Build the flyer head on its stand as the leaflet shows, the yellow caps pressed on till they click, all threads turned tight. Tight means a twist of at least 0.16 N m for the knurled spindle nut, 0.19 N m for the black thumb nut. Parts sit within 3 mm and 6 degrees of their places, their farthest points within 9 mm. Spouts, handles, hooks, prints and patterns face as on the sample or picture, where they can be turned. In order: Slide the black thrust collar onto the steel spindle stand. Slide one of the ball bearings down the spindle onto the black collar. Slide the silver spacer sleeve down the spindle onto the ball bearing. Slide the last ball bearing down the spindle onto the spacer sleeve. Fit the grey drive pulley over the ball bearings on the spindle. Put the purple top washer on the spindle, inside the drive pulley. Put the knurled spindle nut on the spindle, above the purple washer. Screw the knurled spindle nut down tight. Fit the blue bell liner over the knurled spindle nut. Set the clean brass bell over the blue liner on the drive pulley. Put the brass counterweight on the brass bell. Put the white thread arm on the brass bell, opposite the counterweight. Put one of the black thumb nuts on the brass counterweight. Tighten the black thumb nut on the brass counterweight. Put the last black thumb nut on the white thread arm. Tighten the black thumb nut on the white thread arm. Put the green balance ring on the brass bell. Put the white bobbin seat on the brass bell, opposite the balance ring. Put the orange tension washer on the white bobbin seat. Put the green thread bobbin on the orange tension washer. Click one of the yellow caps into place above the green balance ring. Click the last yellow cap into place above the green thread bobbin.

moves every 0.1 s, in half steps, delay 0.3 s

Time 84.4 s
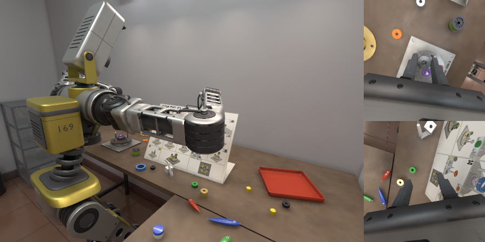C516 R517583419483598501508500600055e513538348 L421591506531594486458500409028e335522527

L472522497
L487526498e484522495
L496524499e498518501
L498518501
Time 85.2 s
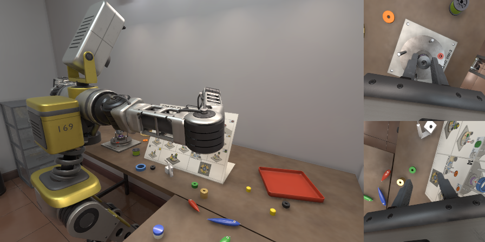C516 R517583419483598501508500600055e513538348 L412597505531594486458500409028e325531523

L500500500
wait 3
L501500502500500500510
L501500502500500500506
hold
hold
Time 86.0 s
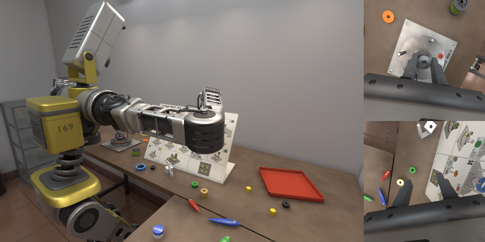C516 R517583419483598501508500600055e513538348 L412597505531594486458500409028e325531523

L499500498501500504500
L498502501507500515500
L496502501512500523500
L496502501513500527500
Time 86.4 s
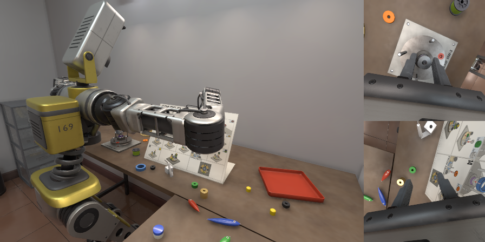C516 R517583419483598501508500600055e513538348 L412597506531594486458500409034e326531524

L497502503513500527500
L497502503513500527500
L496502501510490524500
L498500501504466513500e536482507
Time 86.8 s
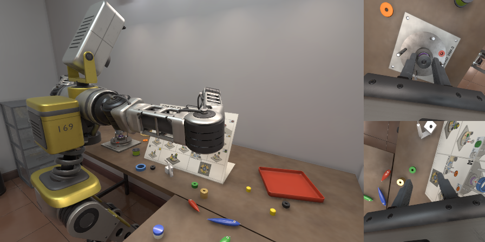C516 R517583419483599501508500600055e513538348 L411598506514599494458500409034e338525530

L498500501499438504500
L500500500500414500500
L500502500500400500500e500498500
L500500500500396500500
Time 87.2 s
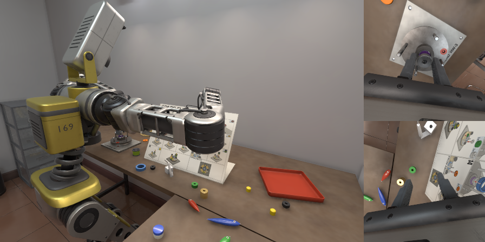C516 R517583419483598501508500600055e513537348 L411598506500600500475500403034e346522532

L500500500500394500500
L500500500500394500500e500498500
L500500500500394500500
L500500500500394500500
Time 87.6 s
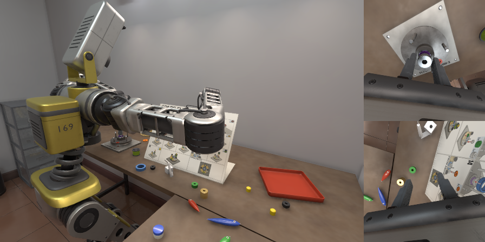C516 R517583419483598501508500600055e513538348 L411598506500600500547500412034e347522532

L500500500500394500500e500498500
L500500500500394500500
L500500500500396500500
L500500500500396500500e502496499
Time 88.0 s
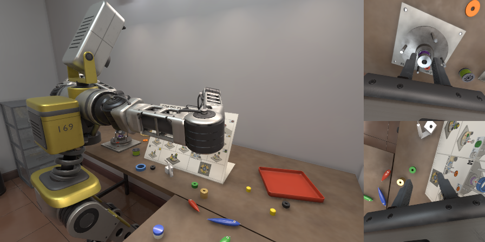C516 R517583419483598501508500600055e513538348 L410598506500600500596500473034e347522532

L500500500500400500500
L500500500500416500500
L500500500500442500500
L500500500500472500500
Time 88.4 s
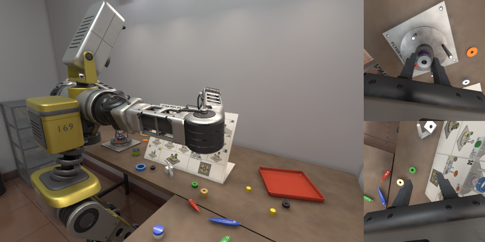C516 R517583419483598501508500600055e513537348 L411598506500600500587500549034e347521532

L500500500500492500500
hold
L500500500500500500465
hold
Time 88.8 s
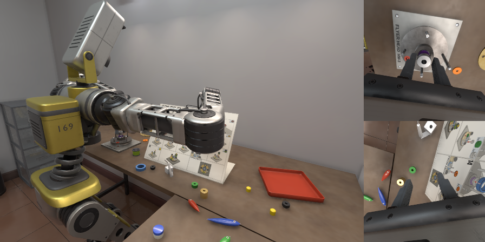C516 R517583419483598501508500600055e513537348 L411598506500600500564500577034e346522532

hold
hold
hold
hold
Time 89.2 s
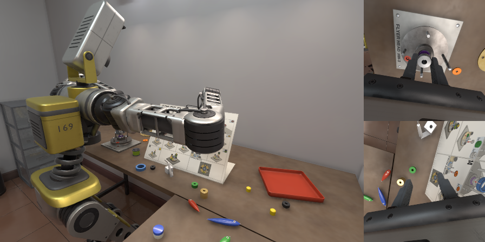C516 R517583419483598501508500600055e513537348 L410598506500600500564500577028e346522532

L500500500500528500500
L500500500500558500500e502496499
L500500500500582500500
L500500500500598500500
L500500500500606500500e502498499
L500500500500608500500
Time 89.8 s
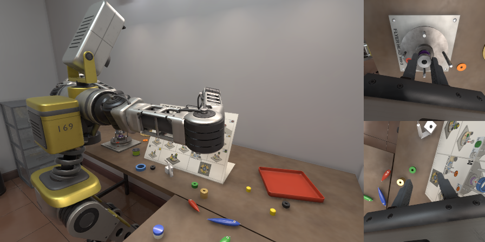C516 R517583419483598501508500600055e513537348 L410598506500600500583500555028e347521532

L500500500500608500500
L500500500500608500500e500500500
L500500500500608500500
L500500500500608500500
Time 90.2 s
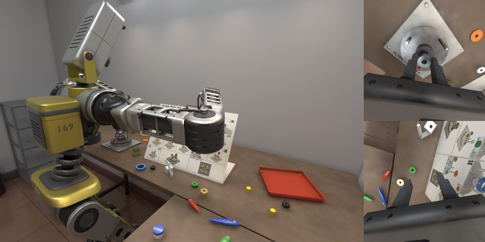C516 R517583419483598501508500600055e513538348 L411598506500600500598500479028e347522532

L500500500500608500500e500498500
L500500500500608500500
L500500500500608500500
L500500500500608500500e498500501
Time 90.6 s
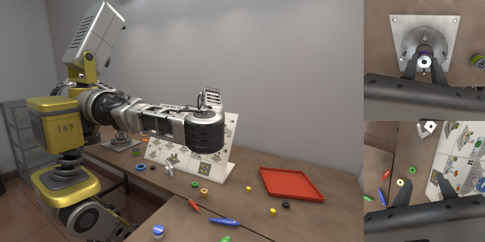C516 R517583419483598501508500600055e513538348 L411598506500600500552500414028e347522532

L500500500500608500500
L498500501500608500500e497498499
L498500501500608500500
L501500502500608500500
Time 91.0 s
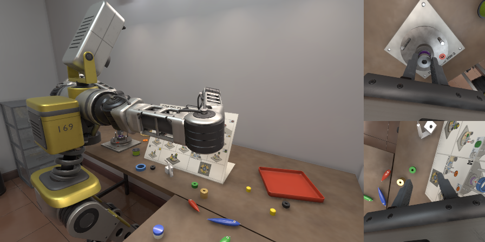C516 R517583419483598501508500600055e513538348 L411598506500600500473500404028e347522532

L501500502500606500500e500498500
L501500502500606500500
L501500502500608500500
L501500502500608500500e500498500
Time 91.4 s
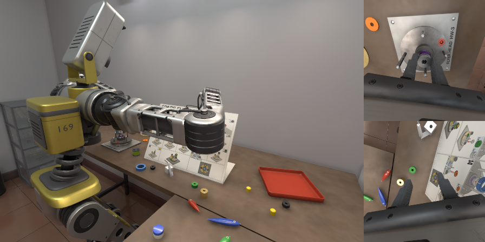C516 R517583419483598501508500600055e513538348 L411598506500600500411500454028e347522532

L501500502500608500500
L501500502500608500500
L501500502500608500500e498496501
L501500502500608500500
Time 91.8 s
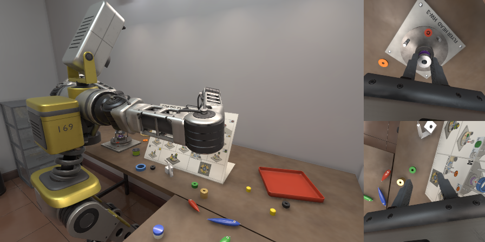C516 R517583419483598501508500600055e513538348 L411598506500600500405500533028e346522532

L501500502500608500500
L501500502500604500500e498498501
L501500502500590500500
L501500502500570500500
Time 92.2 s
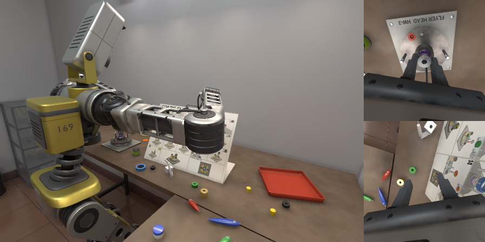C516 R517583419483598501508500600055e513538348 L410598506500600500459500591028e346523532

L503500501500540500500
hold
hold
L500500500499498498510
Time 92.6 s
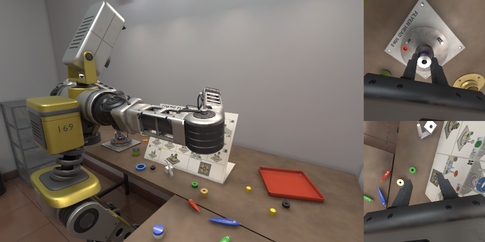C516 R517583419483598501508500600055e513538348 L410598506500600500518500598028e347523532

L500500500499498498506
L499500498500496500500
L500500500500474500500
L500500500500446500500e502494499
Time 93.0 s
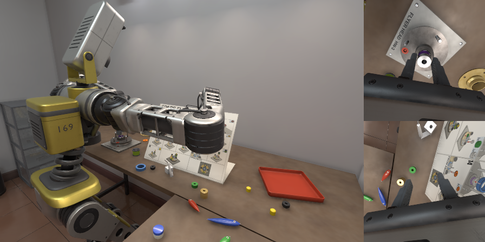C516 R517583419483598501508500600055e513538348 L410598506500600500520500598038e346523532

L500500500500418500500
L499500498500400500500
L500502500500394500500
L500500500500392500500e502496499
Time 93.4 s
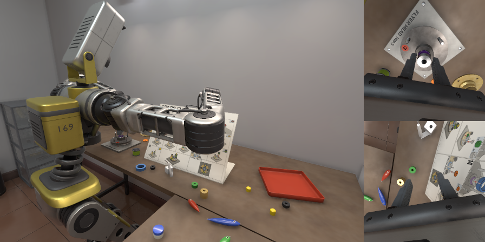C516 R517583419483598501508500600055e513537348 L410598506500600500492500600034e346522532

L500500500500392500500
L500500500500392500500
L500500500500392500500e498496501
L500500500500392500500
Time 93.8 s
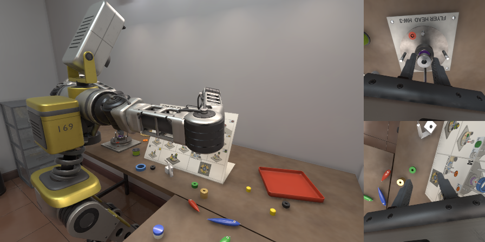C516 R517583419483598501508501600055e513538348 L410599506500600500423500563034e346522532

L500500500500394500500
L500500500499394498500e496500499
L500500500499392498500
L500500500500392500500
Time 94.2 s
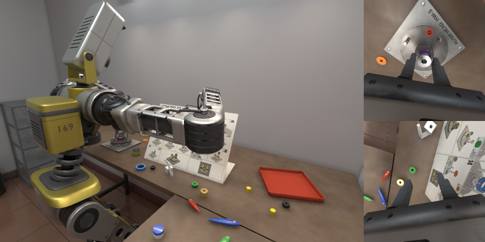C516 R517583419483598501508500600055e513538348 L410599506500600500401500487034e347522532

L500500500500392500500e500496500
L500500500500392500500
L499500498500392500500
L500500500500392500500e500496500
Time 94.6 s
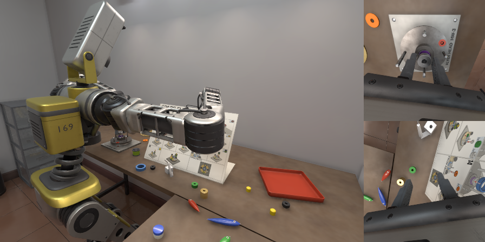C516 R517583419483598501508500600055e513538348 L410599506500600500441500419034e346522532

L500500500500392500500
L500500500500392500500
L500500500500392500500
L500500500500392500500e498494501
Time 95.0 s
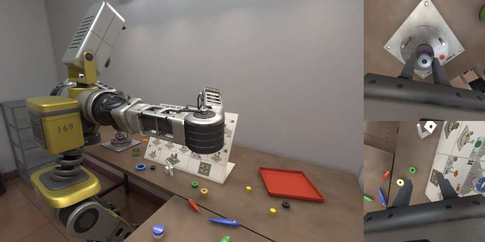C516 R517583419483598501508500600055e513538348 L410599506500600500519500402034e347522532

L500500500500394500500
L502500499500394500500
L500500500500392500500
L500500500500392500500e500496500
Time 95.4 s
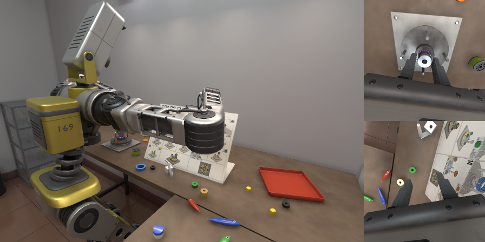C516 R517583419483599501508500600055e513538348 L410598506500600500585500447034e347522532

L500500500500392500500
L500500500500394500500
L500500500500410500500e500498500
L500500500500432500500
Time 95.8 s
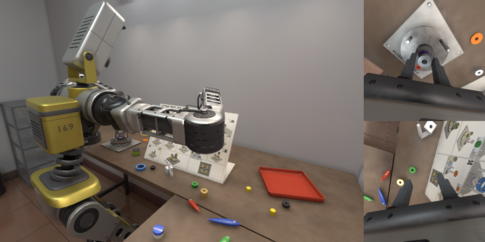C516 R517583419483598501508500600055e513537348 L410598506500600500597500525034e347522532

L500500500500462500500
hold
L500500500500498500500
L500500500500500500466
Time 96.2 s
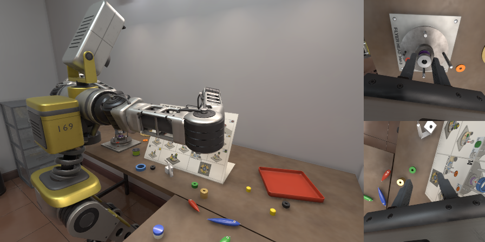C516 R517583419483598501508500600055e513537348 L410599506500600500566500576034e347522532

hold
hold
hold
hold
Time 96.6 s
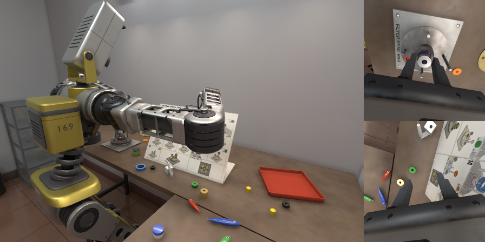C516 R517583419483598501508500600055e513537348 L410599506500600500564500577028e347522532

hold
L500500500500528500500
L500500500500558500500
L500500500500582500500e502496499
L500500500500598500500
L500500500500606500500
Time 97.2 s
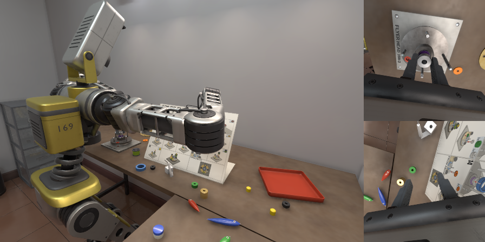C516 R517583419483598501508500600055e513537348 L410599506500600500574500567028e346522532

L500500500500608500500
L500500500500608500500e502496499
L500500500500608500500
L500500500500608500500
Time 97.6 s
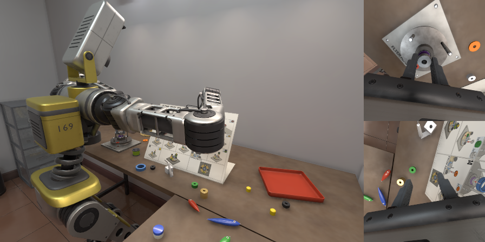C516 R517583419483598501508500600055e513537348 L411599506500600500600500499028e346523532

L500500500500608500500e500500500
L500500500500608500500
L498500501500608500500
L498500501500608500500e497496499
